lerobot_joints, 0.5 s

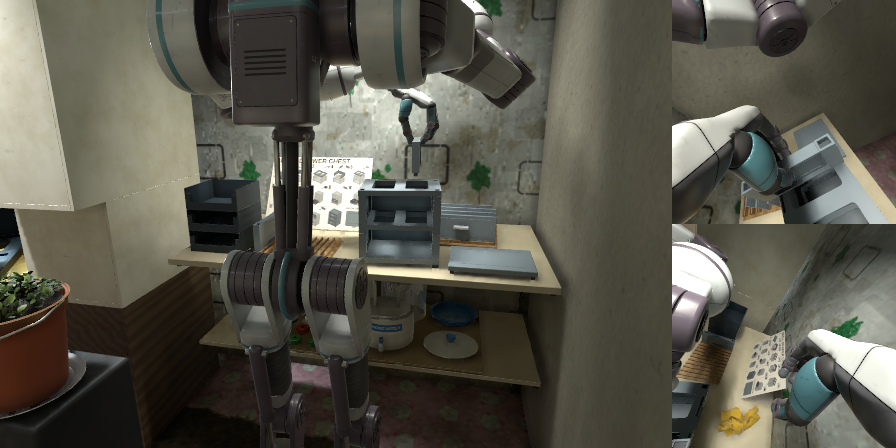R joints 80 26 -39 79 82 -96 -28, 757 -96 1319, 0 0 -100, 30 95 0, 38, tips 22 29 153, 30 87 155, 6 87 154. L joints 80 22 -74 104 82 -66 -7, 551 -174 1128, -1 0 -100, -9 100 0, 15, tips 21 -39 153, 30 -75 154, 6 -76 154. Torso joints 571. Base. Camera -859 -310 1253, 93 26 -27, 26 -96 -3
{"right_j1.pos": 79.9, "right_j2.pos": 25.8, "right_j3.pos": -38.9, "right_j4.pos": 78.5, "right_j5.pos": 82.3, "right_j6.pos": -95.7, "right_j7.pos": -28.4, "right_grip.pos": 32, "right_thumb_x.pos": 21.9, "right_thumb_y.pos": 28.8, "right_thumb_z.pos": 152.9, "right_index_x.pos": 30.1, "right_index_y.pos": 86.9, "right_index_z.pos": 154.6, "right_middle_x.pos": 6.1, "right_middle_y.pos": 86.8, "right_middle_z.pos": 154.4, "left_j1.pos": 79.6, "left_j2.pos": 22.1, "left_j3.pos": -74.1, "left_j4.pos": 103.8, "left_j5.pos": 82.1, "left_j6.pos": -66.0, "left_j7.pos": -6.8, "left_grip.pos": 13, "left_thumb_x.pos": 21.1, "left_thumb_y.pos": -39.4, "left_thumb_z.pos": 153.1, "left_index_x.pos": 30.4, "left_index_y.pos": -74.5, "left_index_z.pos": 154.5, "left_middle_x.pos": 5.9, "left_middle_y.pos": -75.7, "left_middle_z.pos": 154.5, "t1.pos": 571.0, "forward.pos": 0.0, "left.pos": 0.0, "turn_left.pos": 0.0}

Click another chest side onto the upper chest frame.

{"right_j1.pos": 79.9, "right_j2.pos": 25.8, "right_j3.pos": -38.8, "right_j4.pos": 78.6, "right_j5.pos": 82.3, "right_j6.pos": -95.6, "right_j7.pos": -28.4, "right_grip.pos": 32, "right_thumb_x.pos": 21.7, "right_thumb_y.pos": 29.1, "right_thumb_z.pos": 153.0, "right_index_x.pos": 30.1, "right_index_y.pos": 87.2, "right_index_z.pos": 154.6, "right_middle_x.pos": 6.1, "right_middle_y.pos": 86.2, "right_middle_z.pos": 154.4, "left_j1.pos": 78.5, "left_j2.pos": 16.0, "left_j3.pos": -76.4, "left_j4.pos": 99.3, "left_j5.pos": 78.0, "left_j6.pos": -63.7, "left_j7.pos": -4.6, "left_grip.pos": 1, "left_thumb_x.pos": 23.5, "left_thumb_y.pos": -62.5, "left_thumb_z.pos": 145.5, "left_index_x.pos": 29.6, "left_index_y.pos": -59.1, "left_index_z.pos": 148.7, "left_middle_x.pos": 6.2, "left_middle_y.pos": -68.1, "left_middle_z.pos": 151.5, "t1.pos": 571.0, "forward.pos": 0.0, "left.pos": 0.0, "turn_left.pos": 0.0}
